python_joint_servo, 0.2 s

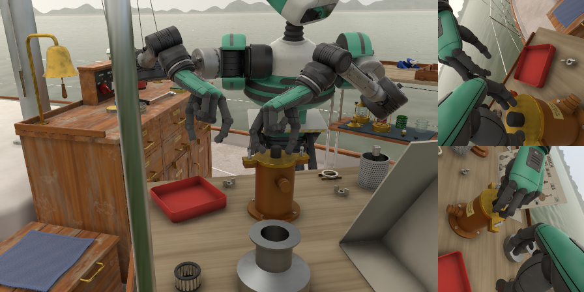R joints 101 58 -76 82 107 -67 -52, 612 -267 1063, 30 -6 -95, 36 93 5, 46, tips 15 17 124, 23 76 125, 6 79 125, -10 40 66, -21 39 59. L joints 82 2 -48 67 68 -75 -45, 603 -116 1031, 33 -5 -94, -1 100 -6, 41, tips 15 -21 124, 24 -75 125, 6 -78 125, -10 -40 66, -21 -39 59. Torso joints 225. Base. Camera 1340 -216 1309, -94 -3 -35, -3 100 -1
right.servo_j([1.768, 1.020, -1.330, 1.426, 1.875, -1.173, -0.913])
right.gripper.move(0.046)
right.move_thumb(0.015, 0.017, 0.124)
right.move_index(0.023, 0.076, 0.125)
right.move_middle(0.006, 0.079, 0.125)
right.move_ring(-0.010, 0.040, 0.066)
right.move_little(-0.021, 0.039, 0.059)
left.servo_j([1.429, 0.036, -0.845, 1.162, 1.179, -1.311, -0.783])
left.gripper.move(0.041)
left.move_thumb(0.015, -0.021, 0.124)
left.move_index(0.024, -0.075, 0.125)
left.move_middle(0.006, -0.078, 0.125)
left.move_ring(-0.010, -0.040, 0.066)
left.move_little(-0.021, -0.039, 0.059)
torso.move(0.225)
base.move(0.000, 0.000, 0.000)

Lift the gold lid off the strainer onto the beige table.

right.gripper.move(0.028)
right.move_thumb(0.015, 0.025, 0.124)
right.move_index(0.023, 0.067, 0.125)
right.move_middle(0.006, 0.067, 0.125)
left.gripper.move(0.035)
left.move_thumb(0.015, -0.022, 0.124)
left.move_index(0.023, -0.071, 0.125)
left.move_middle(0.006, -0.073, 0.125)
